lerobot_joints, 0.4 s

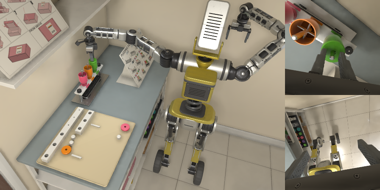R joints 144 40 -112 101 -48 98 -124, 366 -171 415, 0 0 -100, 0 -100 0, 110. L joints 101 62 76 49 -91 -96 -2, 85 768 230, 0 0 -100, 94 34 0, 28. Torso joints 424. Base. Camera -1164 13 1250, 69 20 -70, 30 -95 2
{"right_j1.pos": 144.3, "right_j2.pos": 39.7, "right_j3.pos": -111.7, "right_j4.pos": 100.9, "right_j5.pos": -47.8, "right_j6.pos": 98.2, "right_j7.pos": -123.7, "right_grip.pos": 100, "left_j1.pos": 100.9, "left_j2.pos": 61.6, "left_j3.pos": 76.3, "left_j4.pos": 49.3, "left_j5.pos": -91.1, "left_j6.pos": -96.2, "left_j7.pos": -1.6, "left_grip.pos": 26, "t1.pos": 424.4, "forward.pos": 0.0, "left.pos": 0.0, "turn_left.pos": 0.0}

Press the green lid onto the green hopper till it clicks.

{"right_j1.pos": 144.3, "right_j2.pos": 39.7, "right_j3.pos": -111.7, "right_j4.pos": 101.0, "right_j5.pos": -47.8, "right_j6.pos": 98.2, "right_j7.pos": -123.7, "right_grip.pos": 100, "left_j1.pos": 100.3, "left_j2.pos": 61.6, "left_j3.pos": 77.1, "left_j4.pos": 49.4, "left_j5.pos": -91.1, "left_j6.pos": -95.8, "left_j7.pos": -1.7, "left_grip.pos": 22, "t1.pos": 424.3, "forward.pos": 0.0, "left.pos": 0.0, "turn_left.pos": 0.0}
